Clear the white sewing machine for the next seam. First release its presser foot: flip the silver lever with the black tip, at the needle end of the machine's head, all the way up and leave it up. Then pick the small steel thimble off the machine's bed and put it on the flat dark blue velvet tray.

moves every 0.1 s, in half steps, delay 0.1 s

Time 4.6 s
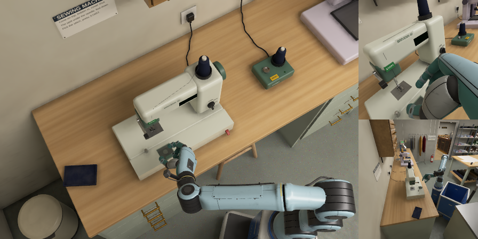C565 R483825366436566538551499586023t518527648i518584649m507552588r488548579l475546571e614771312

R463496469500482502500
R481498486
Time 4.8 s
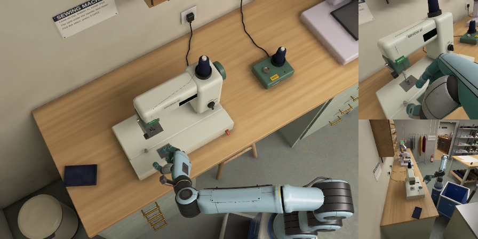C565 R478825361432566533544500590023t518527648i518584649m507552588r488548579l475546571e613771312

hold
R498500500
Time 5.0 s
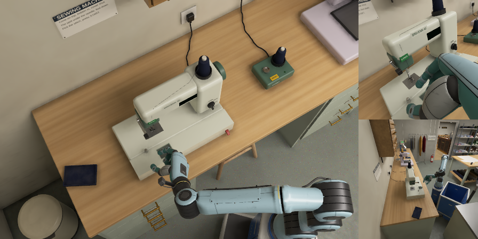C565 R476825360432566532542500591023t518527648i518584649m507552588r488548579l475546571e612771312

hold
hold
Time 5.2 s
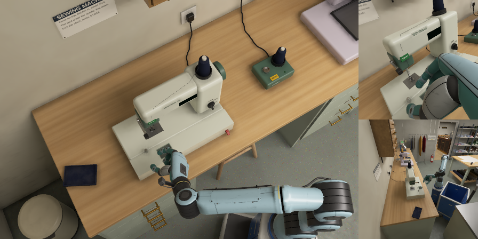C565 R476825360431566532542500591023t518527648i518584649m507552588r488548579l475546571e612771312

R491504509
R478514524
R462524541
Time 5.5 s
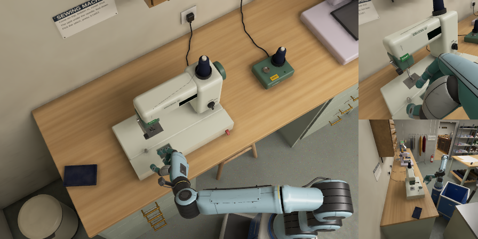C565 R476825360431566532542500591023t518527648i518584649m507552588r488548579l475546571e612771312

R451532552
R449532556
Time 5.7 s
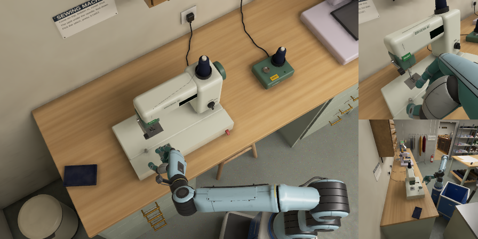C565 R473826363431566532542500591023t518527648i518584649m507552588r488548579l475546571e609771313

R451530556
R460514547
